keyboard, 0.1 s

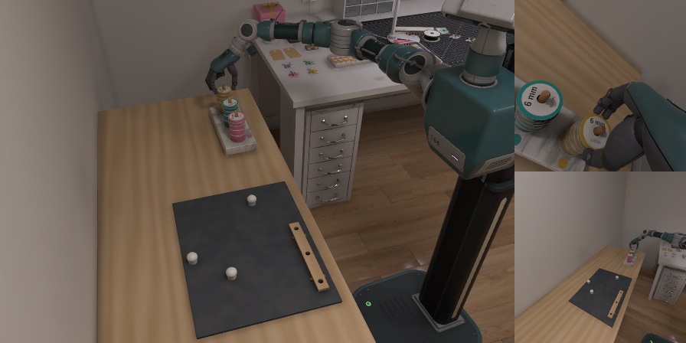R -140 820 1436, -1 100 -1, -96 -2 -27, 50, tips 14 12 125, 24 76 125, 7 77 126, -10 42 58, -22 41 53. Base. Camera 948, -2 64 76, 100 3 0

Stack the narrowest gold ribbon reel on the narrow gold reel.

> x15
